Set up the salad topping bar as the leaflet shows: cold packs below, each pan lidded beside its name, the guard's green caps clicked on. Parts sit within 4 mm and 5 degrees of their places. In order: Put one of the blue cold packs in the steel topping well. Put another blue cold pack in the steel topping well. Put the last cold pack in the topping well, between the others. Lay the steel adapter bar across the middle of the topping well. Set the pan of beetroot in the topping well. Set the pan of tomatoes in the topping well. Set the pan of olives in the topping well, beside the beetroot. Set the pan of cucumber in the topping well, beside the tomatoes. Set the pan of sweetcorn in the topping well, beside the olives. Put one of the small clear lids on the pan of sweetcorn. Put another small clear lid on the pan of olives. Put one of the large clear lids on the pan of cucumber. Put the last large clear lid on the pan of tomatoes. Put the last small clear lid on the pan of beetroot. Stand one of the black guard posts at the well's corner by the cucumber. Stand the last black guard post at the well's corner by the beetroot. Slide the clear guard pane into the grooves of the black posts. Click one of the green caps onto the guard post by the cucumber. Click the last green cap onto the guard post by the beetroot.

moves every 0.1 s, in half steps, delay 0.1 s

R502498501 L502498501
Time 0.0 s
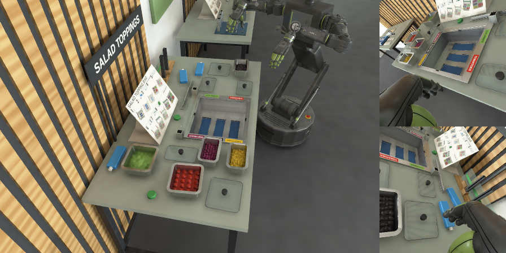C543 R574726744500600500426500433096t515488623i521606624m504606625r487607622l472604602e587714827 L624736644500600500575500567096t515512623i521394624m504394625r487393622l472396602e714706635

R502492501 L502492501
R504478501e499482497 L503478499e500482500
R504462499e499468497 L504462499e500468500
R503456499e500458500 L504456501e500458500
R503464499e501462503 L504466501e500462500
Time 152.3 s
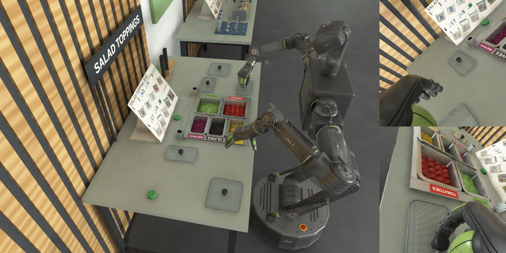C543 R581786653500600499432500426021t515529624i523564625m506565626r490540562l479539556e662710657 L544727462500600500593500463096t515510624i521396625m504396626r487395622l473400605e612699394

R498462487r500500497l501501498
R493466470t501515496i499493498m500491496r500500497l500500498
R487472449t501517495m500490496l500500498
R481478430i499492498r500501497l500500498
R478480415t501518495l500501498
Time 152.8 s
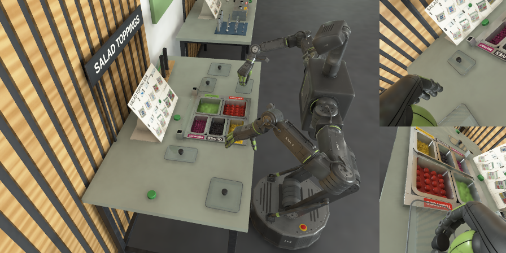C543 R579777645500600500432500426021t515529624i523564625m506565626r490540559l479540553e664707657 L544727462500600500593500463096t515510624i521396625m504396626r487395622l473400605e612699394

R474480403e482504502
R473482398m500490496r499501499
R474484396500500500500
R474488396
R471488397t500517495r500502499l500501499
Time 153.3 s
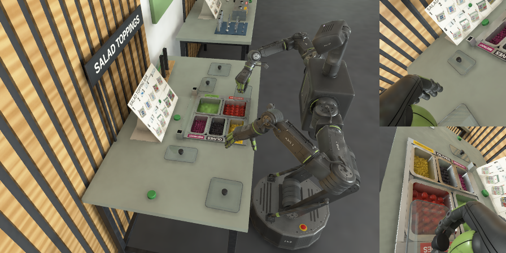C543 R573774622500600500432500426021t515529625i523564625m506565626r490541556l479541551e658710657 L544727462500600500593500463096t515510624i521396625m504396626r487395622l473400605e612699394

R473490398
R476492397498500499500e436528491
R474494396
R473494398
R473496398
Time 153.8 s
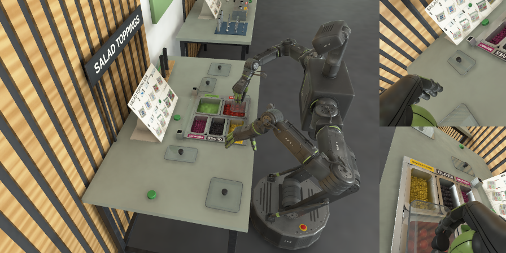C543 R564772591500600500432500426021t515529625i523564625m506565626r490543556l478542551e642718655 L544727462500600500593500463096t515510624i521396625m504396626r487395622l473400605e612699394

R474500396
R474502396
R476502403
R478504415
R484504427
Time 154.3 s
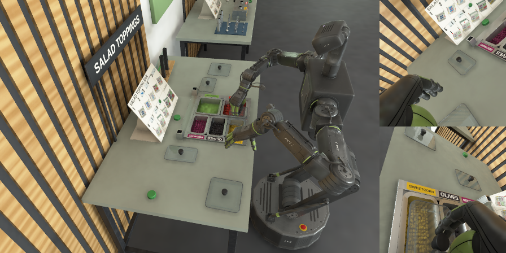C543 R557772564500600500432500427021t515529625i523564625m506565626r490543556l478542550e620728644 L544727462500600500593500463096t515510624i521396625m504396626r487395622l473400605e612699394

R489504446
R492502466
hold
hold
hold
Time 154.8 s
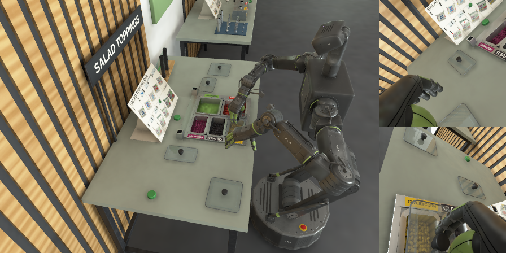C543 R554773553500600500432500427021t515529625i523564625m506565626r490543556l478542550e610733636 L544727462500600501593500463096t515510624i521396625m504396626r487395622l473400605e612699394

hold
R502498501
hold
hold
R503498503
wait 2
Ri499493498m499489495
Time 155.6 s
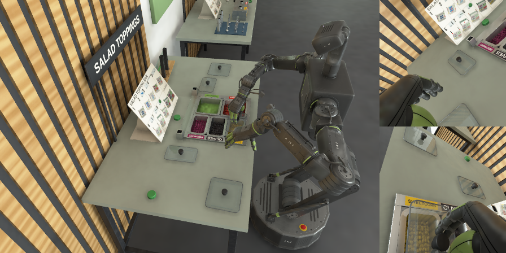C543 R554774553500600500432500427021t515529625i523564625m506565626r490543556l478542550e610733636 L544727462500600501593500463096t515510624i521396625m504396626r487395622l473400605e612699394

hold
R502506501503498503500
R504518499507496504500
R505522497506494506500e497502495
R503520497506494506500
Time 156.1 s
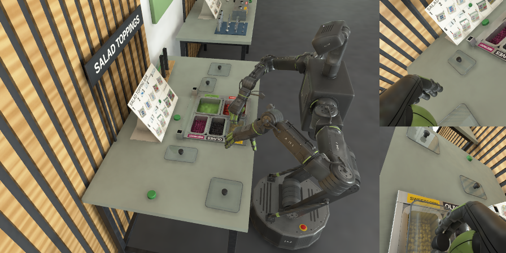C543 R554776553498600503434501425021t515529625i523564625m505564625r490543556l478542550e610733636 L544727462500600501593500463096t515510624i521396625m504396626r487395622l473400605e612699394

R502520501
R504524501501500503500
R503520503
R501512503
R503506499
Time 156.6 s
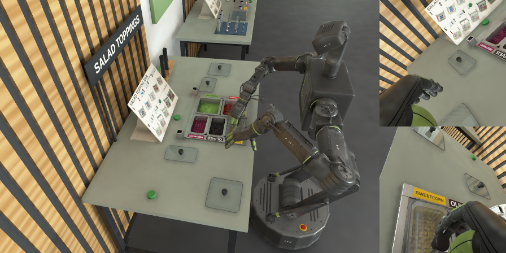C543 R554782553495600505435501424021t515529625i523564625m505564625r490543556l478542550e611735635 L544727462500600501593500463096t515510624i521396625m504396626r487395622l473400605e612699394

R506502496499500497500
R506502494497500497500
R504502495495500496500
R503504499494500494500t499517495
R499506504492500491500
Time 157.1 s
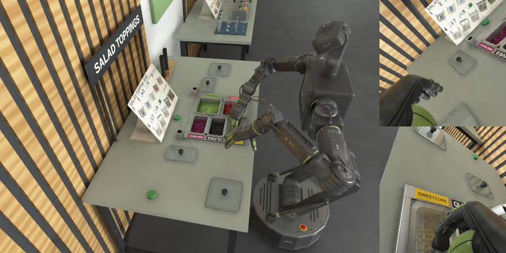C543 R555784552497600503435501424021t515529625i523564625m505564625r490543556l478542550e611736634 L544727462500600501593500463096t515510624i521396625m504396626r487395622l473400605e612699394

R497504508492500491500
R497502508
R498498506
R501498504
hold
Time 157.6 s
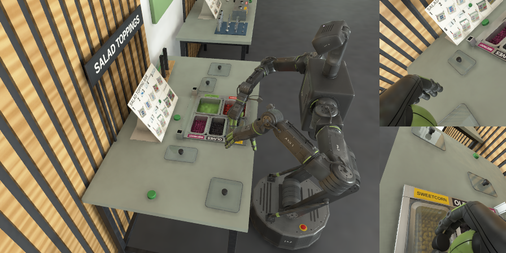C543 R554785553502600499435501424021t514529625i523564625m505564625r490543556l478542550e611736635 L544727462500600501593500463096t515510624i521396625m504396626r487395622l473400605e612699394

hold
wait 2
Lt500501500i501499500m500499500r500515501l500501501
Li502498500m501498500r501544491l502528504
Lt500501500m502498500r502562462l506555488
Lt500501500r502547445l506557461
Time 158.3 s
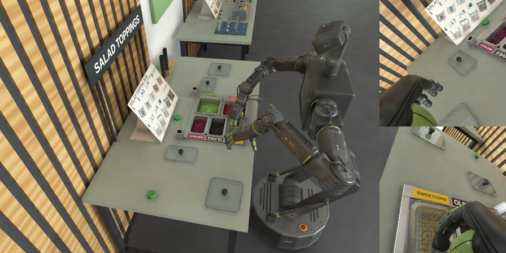C543 R554785553502600499435501424021t514529625i524564625m505564625r490543556l478542550e611736635 L544727462500600501593500463096t515511623i522395624m505395626r488425619l474416609e612699394

Li501499500l503533453
Ll500507468
Ll501499489
Lr501500498l501500498
Ll501500498
Rt500511497i499495499m501493497 L498500506t500487501i500510501m500508499r500500499l500499497
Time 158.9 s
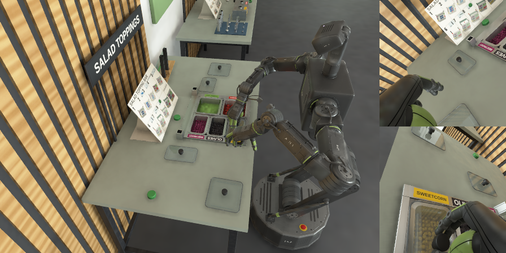C543 R554785553502600499435501424021t514529625i524564625m505564625r490543556l478542550e611736635 L544727462500600501593500463096t515512623i524395624m506394626r490460567l479462562e612699394

Rt500503500i500499500m500498500 L482506515500494500500t500484501i500514501m500511499l500499498
Rt500498500i500502500m500501500 L466514526500486500500t500485501i500513501m500511500
R501498503t500497500i500504500m499503500 L449522538499482502500t500488500i500511500m500513500
R501496503t500494500i500507500m500507500r500499501l500500501 L436526546499480502500t500486500i500511500m500513500
Rt500488500i500512500m500514500r500498504l500498504 L428530552500478500500t500488500i500510500m500512500e407516545
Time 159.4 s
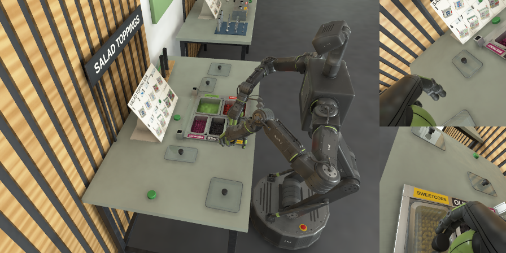C543 R554785553502600499435501424026t515526625i524567625m505567625r490543556l478542551e611736635 L535731468500600501596500473067t515493624i524412626m506410625r490460566l478461560e601701397

R502490501t500490500i500509500m501510500l501497504 L425532553500476500500t500495500i500510500m500511500e408514554
R504474501t500494500r500499507l500499503 L423532552499478502500t500497500i500504500m500505500
R506456502m501500500r500499505l501498503 L423534554499478502500t500498500i500504500m500505500
R506440506500502500500r500499504l501498503 L423534554499478502500t500494499i500503499r500500499l500500499
R509436518500508500500r500500502l501499503 L425538553499480502500t500501500i500501500m500501500r501500500l501500500
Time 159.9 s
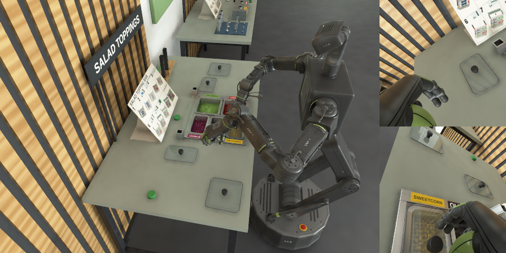C543 R554778553502600499435501424047t514516625i524577625m506578625r490540563l478539556e610734636 L513740482501600501600499493046t515483624i524423626m506422625r490460566l478461560e577706412

R517436537500516500500r500500502 L425538553499480502500t500501500m500501500r501500500
R526438555500524500500r500500502 L425542553499480502500t500502500i500499500r500500501
R531438570500528500500l500500501 L426544551499480502500r499500500e452516579
R533438577500528500500l500500501 L428546550499480502500e457514583
R535440579500528500500l500500501 L429548548499478502500e461518590
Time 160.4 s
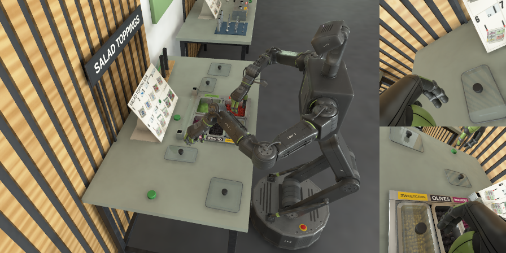C543 R559761567502600499421501438047t514516625i524577625m507577625r490540566l479538558e617725644 L492752496501600500599499512044t515483624i524424625m506424625r490460566l479461560e561711432

R536444580500528500500l500501501 L432552545499478502500e469524593
R536444582500528500500 L440548539501480503500e474518588
R538448582502528501500 L454542531501484503500
R538450582502528501500 L466532520499488504500
R537450584502528501500 L477520511499492502500
